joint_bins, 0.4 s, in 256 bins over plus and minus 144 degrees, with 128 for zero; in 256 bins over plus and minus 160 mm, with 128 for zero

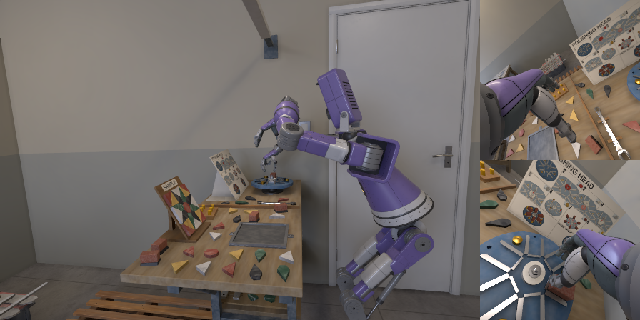R joints 114 88 -80 98 84 -58 12, 505 -469 137, 0 0 -100, 100 0 0, 46, tips 15 16 125, 24 77 126, 6 77 125, -10 40 66. L joints 133 4 -62 92 66 -115 77, 478 -80 343, 0 0 -100, -100 0 0, 96, tips 15 12 123, 21 -106 124, 4 -106 125, -13 -107 122. Torso joints 395. Base. Camera 380 1362 480, 17 -97 -15, -99 -16 -5

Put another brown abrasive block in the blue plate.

128 128 128 128 128 128 128 122 128 128 128 128 128 128 128 128 128 128 128 128 128 128 128 128 128 128 128 255 128 128 128 128 128 128 128 128 128 128 128 128 128 123 171 134
